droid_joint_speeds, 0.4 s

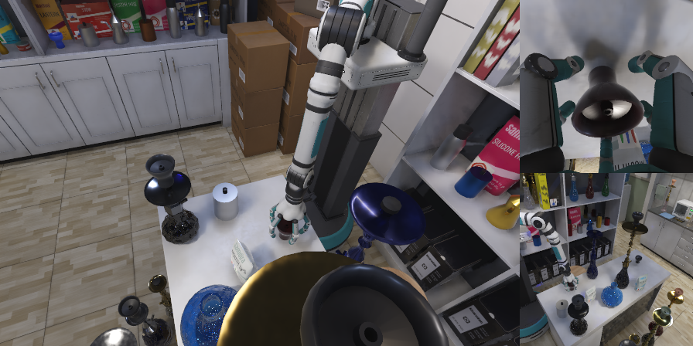R joints -48 79 87 15 2 -15, 421 401 49, 13 15 -98, 66 73 20, 97, tips 0 -57 147, 53 -17 146, 33 45 146, -33 45 147, -54 -17 147. Torso joints 950. Camera 733 839 929, -27 -61 -74, -94 35 5

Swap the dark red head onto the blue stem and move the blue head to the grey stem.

[-0.01, -0.05, 0.25, -0.73, -0.54, 0.72, 0.37, 0.000, 0.000, 0.000, 0.000, 0.000, 0.000, 0.000, 0.000, 0.000, 0.000, 0.000, 0.000, 0.000, 0.000, 0.000, 0.000]
